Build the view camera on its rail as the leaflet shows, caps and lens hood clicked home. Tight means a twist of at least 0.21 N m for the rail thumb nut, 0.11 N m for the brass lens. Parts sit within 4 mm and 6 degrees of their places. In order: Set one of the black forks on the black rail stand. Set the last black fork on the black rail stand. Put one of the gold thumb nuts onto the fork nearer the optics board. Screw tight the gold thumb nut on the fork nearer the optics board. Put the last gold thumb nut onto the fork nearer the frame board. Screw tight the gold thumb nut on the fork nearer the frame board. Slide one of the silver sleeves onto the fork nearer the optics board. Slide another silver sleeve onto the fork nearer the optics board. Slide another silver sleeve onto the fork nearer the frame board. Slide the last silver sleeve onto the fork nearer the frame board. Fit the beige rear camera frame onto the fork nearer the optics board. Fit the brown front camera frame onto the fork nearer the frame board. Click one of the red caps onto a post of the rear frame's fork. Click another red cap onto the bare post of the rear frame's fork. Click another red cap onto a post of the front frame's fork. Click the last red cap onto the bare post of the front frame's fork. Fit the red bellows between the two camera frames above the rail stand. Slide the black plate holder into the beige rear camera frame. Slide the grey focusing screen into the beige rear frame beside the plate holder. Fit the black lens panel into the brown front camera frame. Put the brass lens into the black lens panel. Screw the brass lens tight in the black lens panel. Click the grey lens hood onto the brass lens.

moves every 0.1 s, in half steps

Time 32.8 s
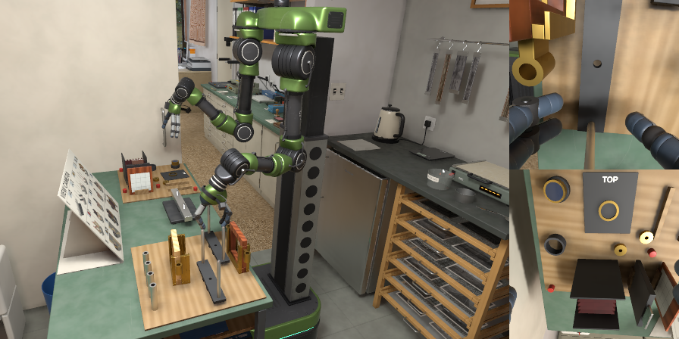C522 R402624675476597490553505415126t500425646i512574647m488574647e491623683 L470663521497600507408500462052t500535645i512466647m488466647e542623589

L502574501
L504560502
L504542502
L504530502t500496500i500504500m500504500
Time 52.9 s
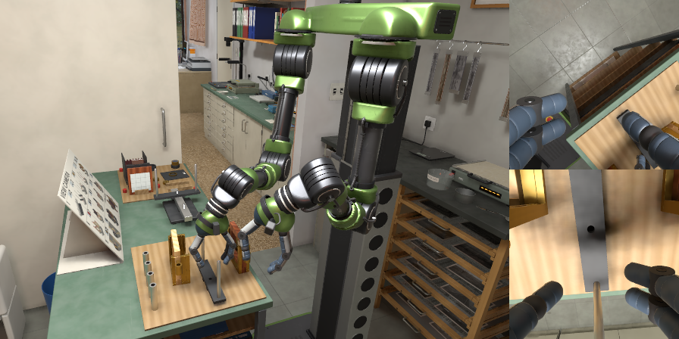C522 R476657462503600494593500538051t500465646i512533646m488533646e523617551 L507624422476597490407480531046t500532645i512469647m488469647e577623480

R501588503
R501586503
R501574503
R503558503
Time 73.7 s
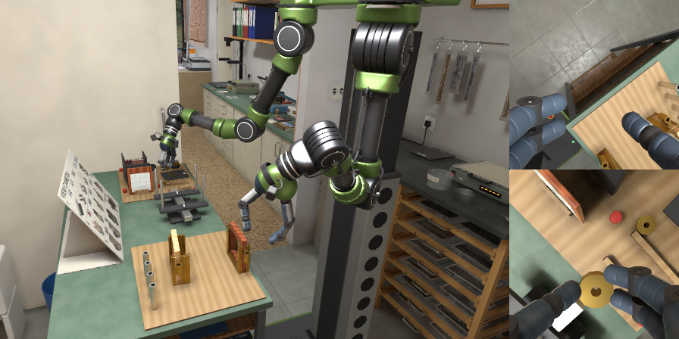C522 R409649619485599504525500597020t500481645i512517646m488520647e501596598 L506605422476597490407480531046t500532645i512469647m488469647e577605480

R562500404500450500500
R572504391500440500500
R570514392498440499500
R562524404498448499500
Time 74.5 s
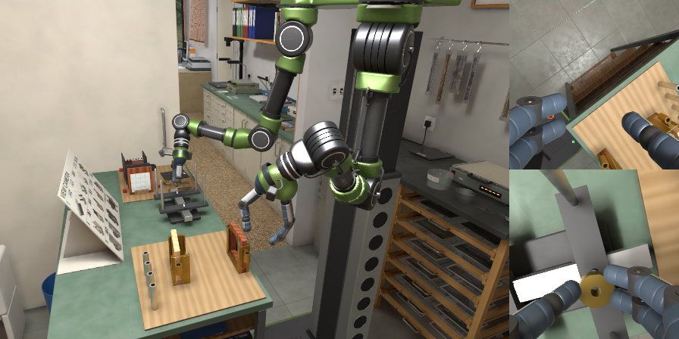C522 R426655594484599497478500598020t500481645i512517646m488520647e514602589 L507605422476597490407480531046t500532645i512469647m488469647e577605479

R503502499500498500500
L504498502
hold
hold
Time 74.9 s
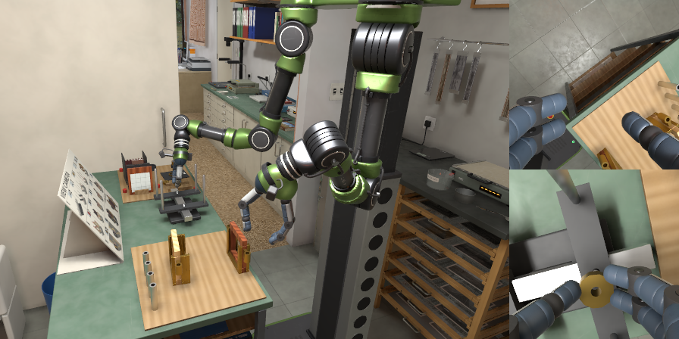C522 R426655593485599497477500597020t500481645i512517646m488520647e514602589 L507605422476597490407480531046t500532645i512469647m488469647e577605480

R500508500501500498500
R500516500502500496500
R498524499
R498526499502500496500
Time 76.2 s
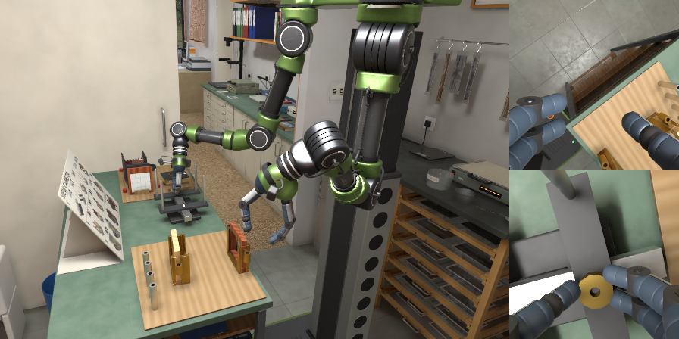C522 R425663593487599498478499598020t500480645i512516646m488519646e512601589 L507605422476597490407480531046t500532645i512469647m488469647e577604480

R502502501500530500500
R502500501499536502500
R502500501499540502500
R502500501499540502500
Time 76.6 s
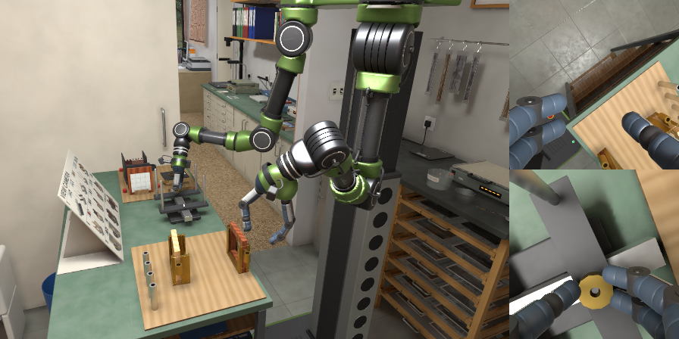C522 R425663593487599501497499600019t500481645i512515646m488519646e515602588 L507605422476597490407480531046t500532645i512469647m488469647e577605480

R502502501500540500500
R502500501500540500500
R502500501500538500500
R502502501500532500500t500508497i500497499m500491497 L502500501
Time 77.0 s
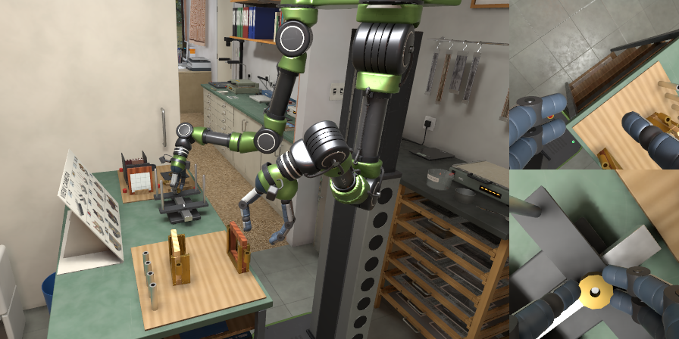C522 R425663593488599503517499598019t500481645i512515646m488519646e519603587 L507605422476597490407480531046t500532645i512469647m488469647e577605480

R502502501499520502500t500503499i500499500m500497499
R502500501499510502500t500499500i500501500m500501500
Rt500498500i500502500m500502500
Rt500497500i500504500m500503500
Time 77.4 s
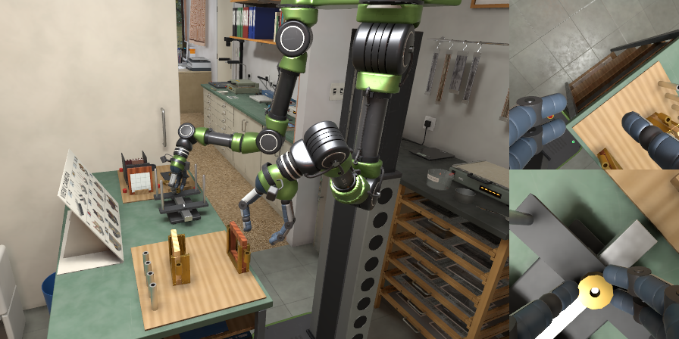C522 R425663593488599505529499596022t500479645i512516646m488520646e521603586 L507605422476597490407480531046t500532645i512469647m488469647e577605480

Rt500496500i500505500m500504500
Rt500495500i500507500m500505500
Ri500506500m500503500
hold
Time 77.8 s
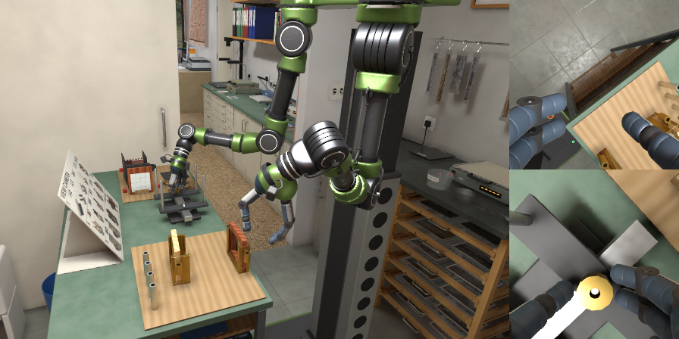C522 R425663593487599504529499596031t500475645i512522646m488524646e521603586 L507605422476597490407480531046t500532645i512469647m488469647e577605480

hold
R503498499501500498500
R500496500499500493500
R500494500496500488500
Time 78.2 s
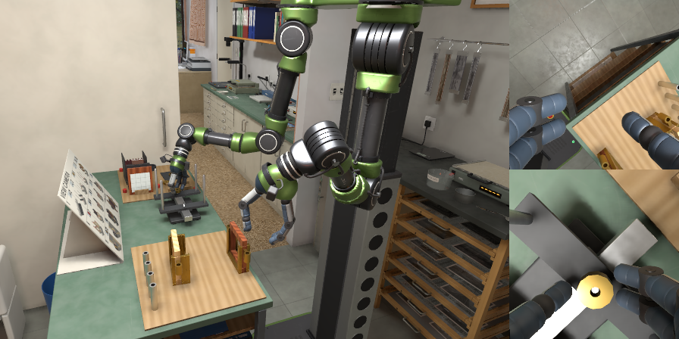C522 R425663593490599504529499596035t500473645i512525646m488525646e520603587 L507605422476597490407480531046t500532645i512469647m488469647e577605480

R499492502494500483500i500501501
R498490506494500483500
R492492520494500487500
R486494535
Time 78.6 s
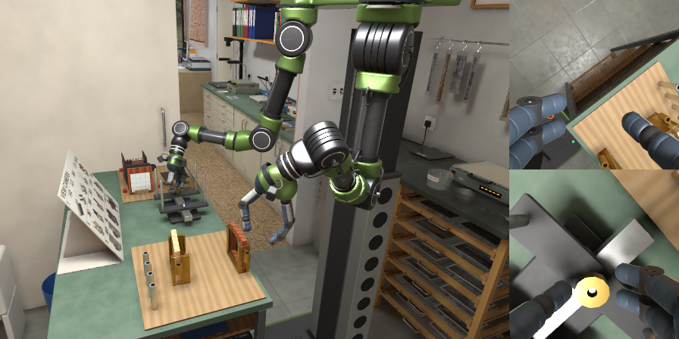C522 R424662595499600501529499596035t500473645i512526647m488525646e514602588 L507605422476597490407480531046t500532645i512469647m488469647e577605480

R488496547
R494498547
R508500544
R524500538t500503500
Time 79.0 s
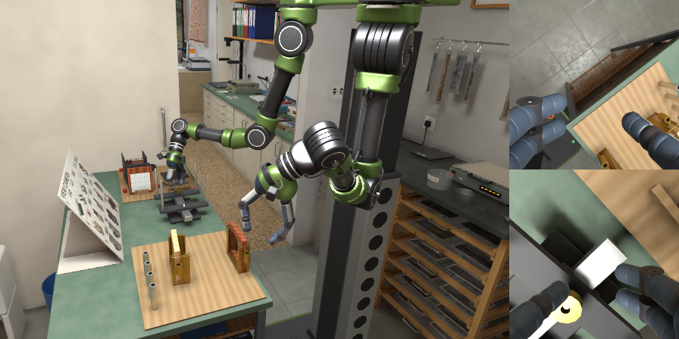C522 R423661602499600500529500596038t500471645i512526647m488525646e510601591 L507605422476597490407480531046t500532645i512469647m488469647e577604480

R536500528t500504500
R547502512
R550502494501500498500t500503500
R546500478
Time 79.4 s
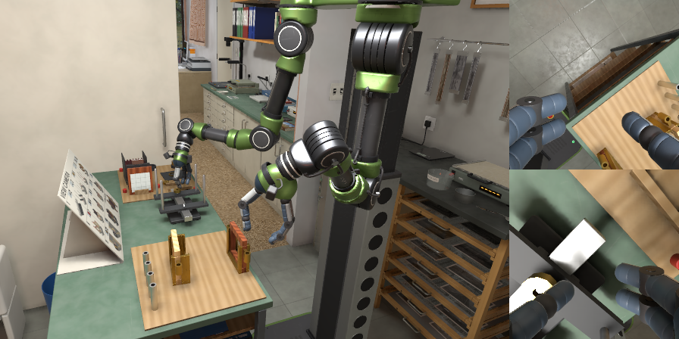C522 R430662605499600500529500596033t500475645i512526647m488525646e515602591 L507605423476597490407480531046t500532645i512469647m488469647e577605480

R529498466t500499500
R515500458
R496500457t500496501
R480500459t500494502
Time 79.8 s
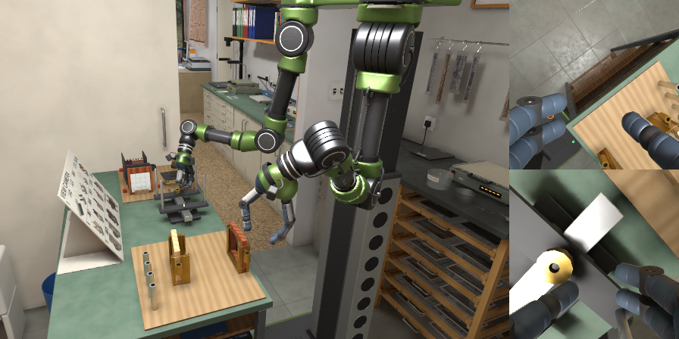C522 R432662598500600501529499596029t500479644i512526647m488525646e520603588 L507605422476597490407480532046t500532645i512469647m488469647e577604480

R464498472t500492502
R455498484t500491502
R463500496t500492502
Rt500495501
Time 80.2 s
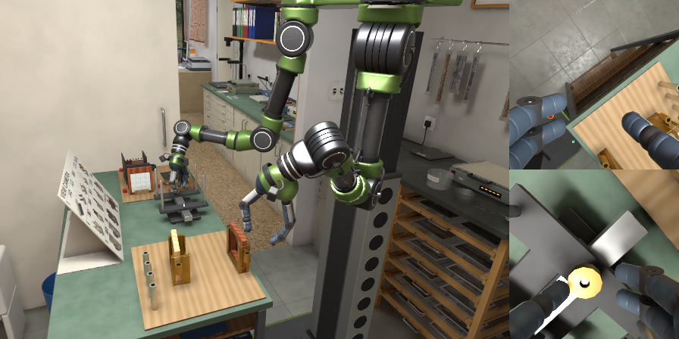C522 R426662595500600501529499596038t500470646i512526647m488525646e515602588 L507605422476597490407480531046t500532645i512469647m488469647e577604480

hold
Rt500502499
Rt500504499
hold
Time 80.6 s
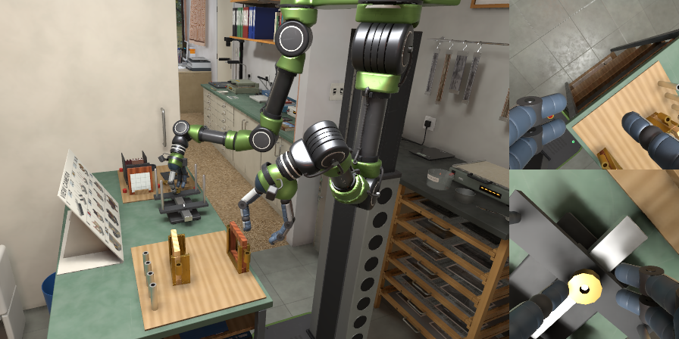C522 R426662596499600501529500596038t500470646i512526647m488525646e515602589 L507605422476597490407480531046t500532645i512469647m488469647e577605480

hold
R489500511t500503500
R480500522t500503500
R479500535t500504499
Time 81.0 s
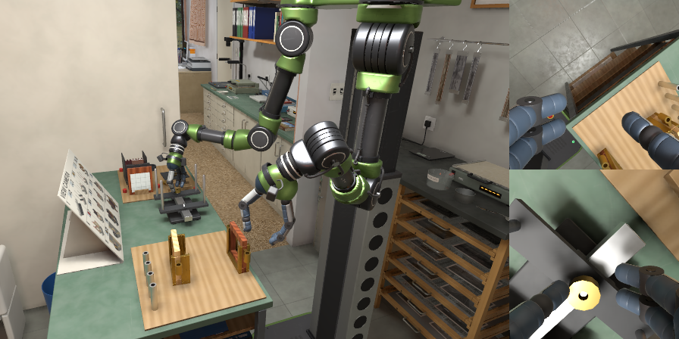C522 R424662597499600501529500596038t500471646i512526647m488525646e513601589 L507605422476597490407480531046t500532645i512469647m488469647e577604480

R489500543
R507500546t500505499
R523500539t500505499
R539500527t500505499
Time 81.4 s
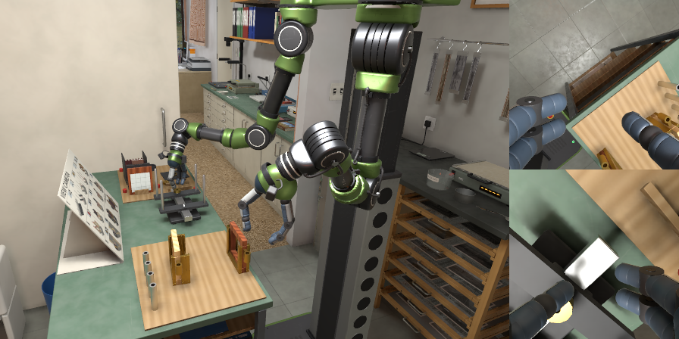C522 R424662604499600500529500596033t500475645i512526647m488525646e511601591 L506605422476597490407480532046t500532645i512469647m488469647e577605480

R545500512
R545500495t500501500
R541498480t500498501
R526498467t500497501
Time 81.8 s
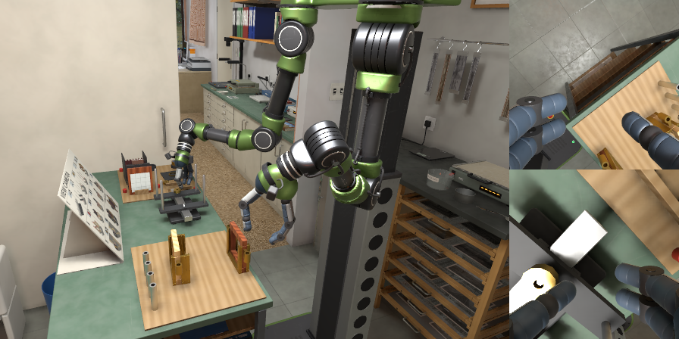C522 R431662603499600501529500596031t500477645i512526647m488525646e517602590 L507605422476597490407480531046t500532645i512469647m488469647e577605480

R514498460
R496500457t500495501
R480500459t500492501
R464498472t500491502
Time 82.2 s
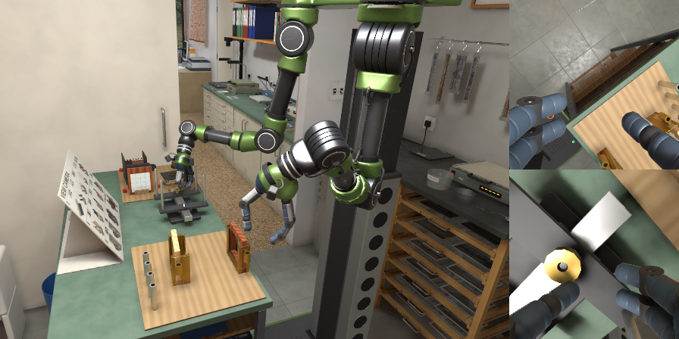C522 R432662597500600501529499596030t500478644i512526647m488525646e519603588 L507605422476597490407480532046t500532645i512469647m488469647e577604480

R454498486t500490502
R452500506t500492502
R459504522
R472502536
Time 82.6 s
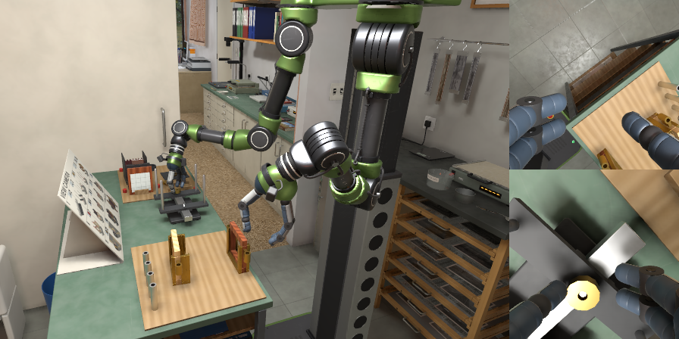C522 R424662597500600501529499596040t500468647i512526647m488525646e513601589 L506605422476597490407480531046t500532645i512469647m488469647e577605479

R490498541t500501500
R509496542t500502499
R523496535t500503499
R537498526t500505499
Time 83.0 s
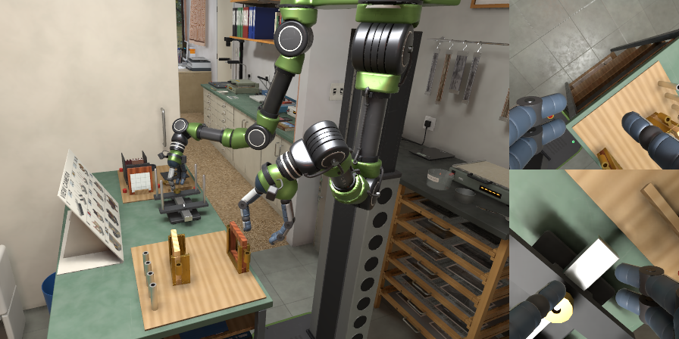C522 R424662604499600501530500596040t500468646i512526647m488525646e511601591 L507605422476597490407480531046t500532645i512469647m488469647e577605480

R545500512t500506499
R551502492t500506499
R546502478t500503500
R531500465t500501500
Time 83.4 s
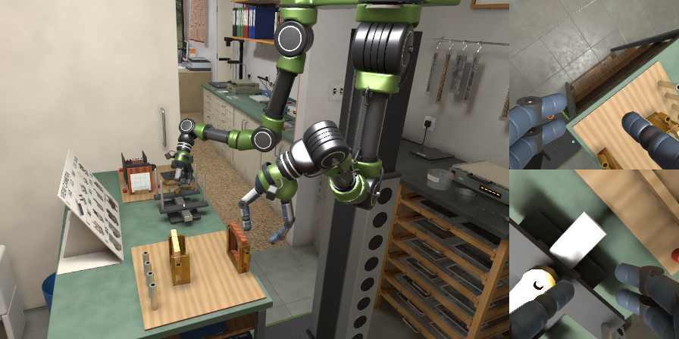C522 R431662603499600501530500596033t500475645i512526647m488525646e517602590 L507605422476597490407480531046t500532645i512469647m488469647e577605480

R515500457
R499500450t500497501
R485502446t500494501
R465500460t500492502
